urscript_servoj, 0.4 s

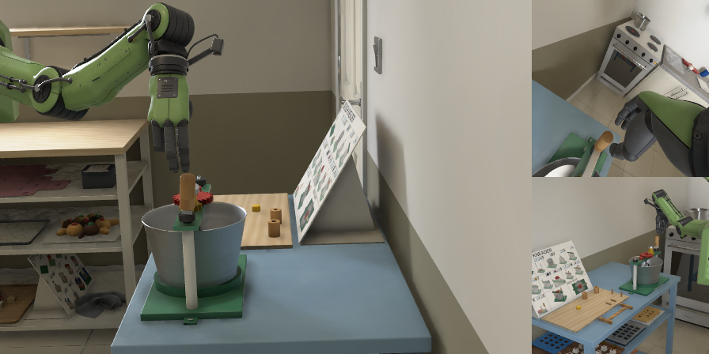R joints 66 53 48 -109 54, 468 -667 294, 5 23 -97, -19 -95 -23, 33, tips 14 23 124, 24 71 126, 7 70 125, -10 40 66. Torso joints 698. Base. Camera 375 -1943 571, 18 95 -24, 98 -19 -3
servoj([1.1550, 0.9209, 0.8401, -1.8949, 0.9374])
rq_move(167)
set_thumb([0.014, 0.023, 0.124])
set_index([0.024, 0.071, 0.126])
set_middle([0.007, 0.070, 0.125])
set_ring([-0.010, 0.040, 0.066])
set_torso([0.698])
set_base([0.000, 0.000, 0.0000])

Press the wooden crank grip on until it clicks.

servoj([1.1367, 0.9190, 0.8572, -1.8962, 0.9453])
rq_move(202)
set_thumb([0.015, 0.028, 0.124])
set_index([0.024, 0.061, 0.126])
set_middle([0.006, 0.062, 0.125])
set_ring([-0.010, 0.040, 0.065])
set_base([0.000, 0.000, -0.0004])
